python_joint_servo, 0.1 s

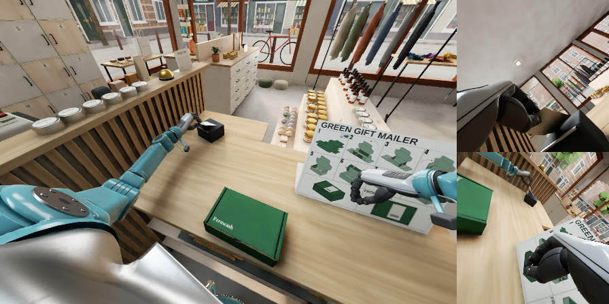R joints 103 45 -104 97 98 -42 -7, 536 -138 976, 0 1 -100, 55 84 0, 0, tips 14 42 124, 21 52 125, 4 50 125. L joints 23 38 9 64 -36 20 69, 630 550 953, 86 6 -50, -50 -4 -87, 0, tips 15 -41 123, 21 -52 125, 5 -52 125. Torso joints 306. Base. Head 33 42. Camera 139 46 1368, 62 41 -67, 55 -84 0
right.servo_j([1.797, 0.779, -1.820, 1.696, 1.703, -0.739, -0.128])
right.gripper.move(0.000)
right.move_thumb(0.014, 0.042, 0.124)
right.move_index(0.021, 0.052, 0.125)
right.move_middle(0.004, 0.050, 0.125)
left.servo_j([0.403, 0.660, 0.162, 1.119, -0.624, 0.345, 1.212])
left.gripper.move(0.000)
left.move_thumb(0.015, -0.041, 0.123)
left.move_index(0.021, -0.052, 0.125)
left.move_middle(0.005, -0.052, 0.125)
torso.move(0.306)
base.move(0.000, 0.000, 0.000)
head.move(0.579, 0.736)

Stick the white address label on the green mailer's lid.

right.move_thumb(0.015, 0.044, 0.123)
right.move_index(0.021, 0.050, 0.124)
right.move_middle(0.005, 0.049, 0.125)
left.servo_j([0.371, 0.739, 0.094, 1.255, -0.607, 0.217, 1.308])
left.move_thumb(0.016, -0.050, 0.120)
left.move_index(0.020, -0.045, 0.122)
left.move_middle(0.005, -0.049, 0.123)
head.move(0.578, 0.735)
